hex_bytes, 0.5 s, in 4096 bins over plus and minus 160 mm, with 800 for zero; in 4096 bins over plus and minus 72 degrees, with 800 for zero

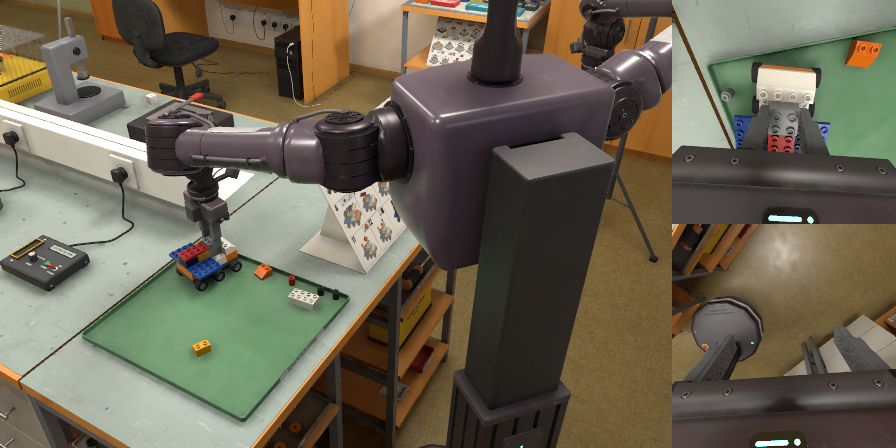R 563 668 1366, 0 100 0, 95 0 32, 110. L -314 878 1210, 0 100 1, 69 1 -72, 30. Base. Camera 970, -2 57 82, 100 3 0

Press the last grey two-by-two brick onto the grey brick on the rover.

8087FA8018008008000008167F27A8800800800FCB800800800
